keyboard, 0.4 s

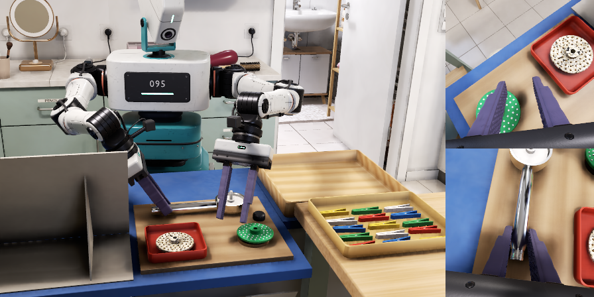R -128 599 1178, 52 85 11, 21 0 -98, 25. L 33 556 1054, -16 84 -51, -95 0 30, 42. Base. Camera 634, 1 35 94, 100 -2 0

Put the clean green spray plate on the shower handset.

R> x24 L> d48 f2 w12 q5
